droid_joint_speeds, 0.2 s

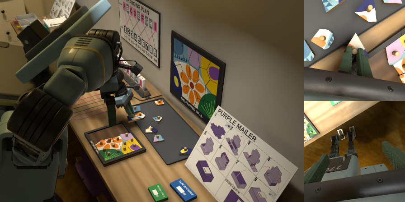R joints 3 135 59 123 147 -91 63, 256 -201 1294, 0 0 -100, 0 -100 0, 110. L joints 50 78 -59 120 64 -53 12, 405 358 871, 32 -19 -93, -52 -85 -1, 11. Torso joints 483. Base. Camera 188 -1056 1873, 19 82 -54, 97 -22 0

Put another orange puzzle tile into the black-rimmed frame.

[0.00, 0.00, 0.00, 0.00, 0.00, 0.00, 0.00, 0.00, -0.13, 0.30, -0.13, 0.36, 0.71, 0.19, -2.00, 0.94, 0.000, 0.000, 0.000, 0.00]
